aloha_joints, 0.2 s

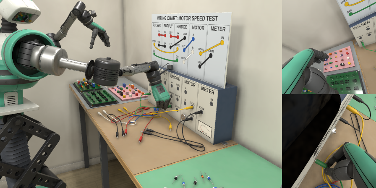R joints 76 57 -76 75 59 -85 132, 580 -434 62, 31 25 -92, -26 -90 -34, 0, tips 12 41 125, 16 53 126, 6 44 64, -10 41 57, -22 41 52. L joints 92 9 -55 97 47 -115 65, 485 -39 355, 1 0 -100, -100 0 -1, 96, tips 15 12 123, 21 -106 124, 4 -106 125, -13 -107 122, -28 -104 102. Torso joints 252. Base. Camera -318 -1164 510, 67 67 -31, 70 -71 -1
[1.597, 0.160, -0.954, 1.698, 0.825, -2.004, 1.130, 1.00, 0.015, 0.012, 0.123, 0.021, -0.106, 0.124, 0.004, -0.106, 0.125, -0.013, -0.107, 0.122, -0.028, -0.104, 0.102, 1.324, 1.002, -1.328, 1.316, 1.034, -1.482, 2.304, 0.00, 0.012, 0.041, 0.125, 0.016, 0.053, 0.126, 0.006, 0.044, 0.064, -0.010, 0.041, 0.057, -0.022, 0.041, 0.052, 0.252, 0.000, 0.000, 0.000]

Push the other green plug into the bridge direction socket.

[1.596, 0.161, -0.955, 1.693, 0.825, -1.999, 1.127, 1.00, 0.015, 0.012, 0.123, 0.021, -0.106, 0.124, 0.004, -0.106, 0.125, -0.013, -0.107, 0.122, -0.028, -0.104, 0.102, 1.335, 0.978, -1.323, 1.278, 1.025, -1.468, 2.287, 0.00, 0.018, 0.072, 0.110, 0.022, 0.021, 0.110, 0.006, 0.045, 0.063, -0.011, 0.042, 0.056, -0.022, 0.042, 0.051, 0.252, 0.000, 0.000, 0.001]
